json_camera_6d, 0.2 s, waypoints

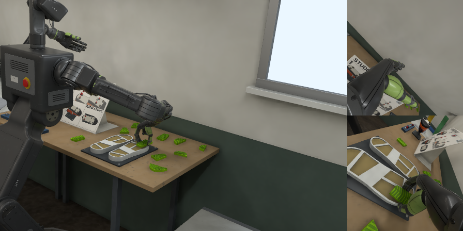R -149 134 1864, -5 95 30, -83 -20 51, 41, tips 15 21 124, 23 76 125, 6 76 125, -10 40 64, -22 39 58. L -522 -419 2106, 96 28 -7, -3 -14 -99, 96, tips 15 12 123, 21 -106 124, 4 -106 125, -13 -107 122, -28 -104 102. Base. Camera 1545, 9 -95 -30
{"right": {"position": [-0.149, 0.134, 1.864], "rotation": [-0.548, 0.225, -0.806, -0.835, -0.204, 0.511], "gripper": 0.041, "thumb": [0.015, 0.021, 0.124], "index": [0.023, 0.076, 0.125], "middle": [0.006, 0.076, 0.125], "ring": [-0.010, 0.040, 0.064], "little": [-0.022, 0.039, 0.058]}, "left": {"position": [-0.522, -0.419, 2.106], "rotation": [0.288, -0.949, 0.127, -0.028, -0.141, -0.990], "gripper": 0.096, "thumb": [0.015, 0.012, 0.123], "index": [0.021, -0.106, 0.124], "middle": [0.004, -0.106, 0.125], "ring": [-0.013, -0.107, 0.122], "little": [-0.028, -0.104, 0.102]}, "base": [0.000, 0.000, 0.000]}

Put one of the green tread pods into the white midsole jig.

{"right": {"position": [-0.149, 0.134, 1.863], "rotation": [-0.548, 0.225, -0.805, -0.835, -0.201, 0.512], "gripper": 0.024, "thumb": [0.015, 0.026, 0.123], "index": [0.023, 0.072, 0.125], "middle": [0.006, 0.071, 0.124], "ring": [-0.010, 0.041, 0.062], "little": [-0.021, 0.039, 0.057]}, "left": {"position": [-0.522, -0.419, 2.106], "rotation": [0.288, -0.949, 0.126, -0.029, -0.140, -0.990], "gripper": 0.096, "thumb": [0.015, 0.012, 0.123], "index": [0.021, -0.106, 0.124], "middle": [0.004, -0.106, 0.125], "ring": [-0.013, -0.107, 0.122], "little": [-0.028, -0.104, 0.102]}, "base": [0.000, 0.000, 0.000]}
